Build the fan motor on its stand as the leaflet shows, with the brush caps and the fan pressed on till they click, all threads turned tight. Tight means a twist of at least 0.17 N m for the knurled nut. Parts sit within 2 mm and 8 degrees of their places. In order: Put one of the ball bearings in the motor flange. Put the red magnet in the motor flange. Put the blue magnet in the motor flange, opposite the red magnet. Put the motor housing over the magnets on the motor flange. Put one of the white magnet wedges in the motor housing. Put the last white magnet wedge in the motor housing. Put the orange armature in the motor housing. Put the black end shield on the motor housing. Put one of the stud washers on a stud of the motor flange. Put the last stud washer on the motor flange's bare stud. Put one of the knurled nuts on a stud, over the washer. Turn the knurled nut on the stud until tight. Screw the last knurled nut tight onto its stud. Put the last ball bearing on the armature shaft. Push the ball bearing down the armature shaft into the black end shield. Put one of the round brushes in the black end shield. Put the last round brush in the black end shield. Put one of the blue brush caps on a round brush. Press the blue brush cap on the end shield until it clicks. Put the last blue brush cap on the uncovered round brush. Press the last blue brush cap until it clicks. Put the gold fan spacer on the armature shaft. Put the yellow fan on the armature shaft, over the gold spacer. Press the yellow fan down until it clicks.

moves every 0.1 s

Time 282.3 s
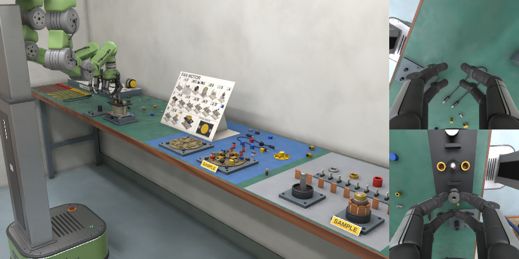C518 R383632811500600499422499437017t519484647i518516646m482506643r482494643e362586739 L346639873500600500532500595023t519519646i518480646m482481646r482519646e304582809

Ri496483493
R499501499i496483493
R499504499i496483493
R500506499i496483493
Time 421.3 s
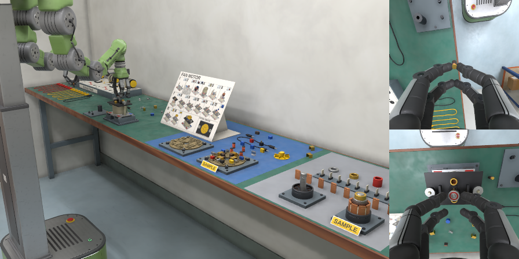C518 R398629800499600500437500578023t519481647i518519647m482518647r482481647e375584728 L314622855500600500414500449004t519510646i518490646m482496645r482506645e302580782

Rt500506500i500495500m500494500r500505500
Rt500500499i500499500r500505500
Rt500508497i500488496m500490496r500509497
Rt500521490i500472486m500475486r500525487
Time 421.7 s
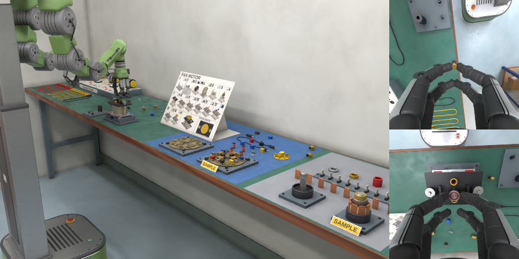C518 R398629800499600500437500578017t519484647i518517647m482511646r482487646e375584728 L314622855500600500414500449004t519510646i518490646m482496645r482506645e302580782

Rt500532482i500459474m500464474r500536475
Ri500461475m500469478r500531478
Rt499527483i500464476
Rt499527484i500465477m500472481r500529481
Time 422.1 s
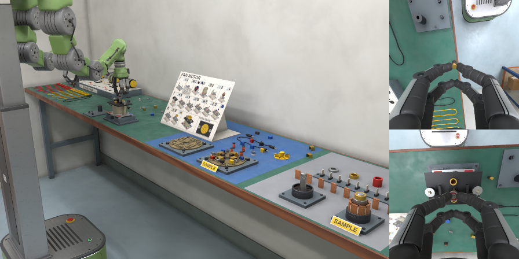C518 R397628800499600500437500578007t519489645i518512645m482504642r482494642e375584728 L314622855500600500414500449004t519510646i518490646m482496645r482506645e302580782

Rr500528481
Rt500526485i500465478
Rt500524487i500468481m500476485r500525485
R500503498t500518491i500476488m500483491r500517491
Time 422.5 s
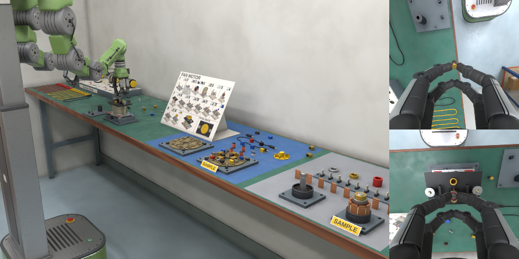C518 R398628800499600500437500578007t519489645i518512645m482504642r482494642e375584729 L314622855500600500414500449004t519510646i518490646m482496645r482506645e302580782

R500504498t499514493i500481491m500488494r500512494
R500506497t499511495i500485494m500492496r500509496
R500508497t500509496i500488495m500494497r500506497
R500511497t500507497i500491496m500496498r500504498
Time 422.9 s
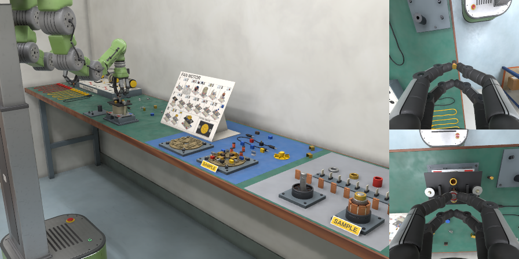C518 R398628800499600500437499578007t519489645i518512645m482505643r482493643e375584729 L314621855500600500414500449004t519510646i518490646m482496645r482506645e302580782

R500513497t500506498i500492497m500497499r500503499
R500515496i500493498m500498500r500502500
R500517496t500504499i500493499m500499500r500501500
R501519496i500494499m500499500
